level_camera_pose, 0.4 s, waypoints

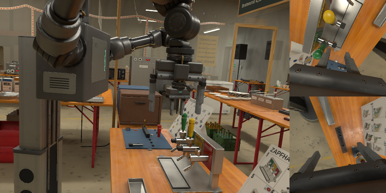R 86 117 623, 0 100 0, 100 0 8, 110. L 171 245 1174, 1 100 0, -95 1 -32, 42. Base. Camera 1287, 1 15 99, 100 -7 0
R522529406500600500600500508110 L543561544501600500405501468042 B500500500

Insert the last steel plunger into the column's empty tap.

R521529406500600500600500508110 L523577564500600500433500426042
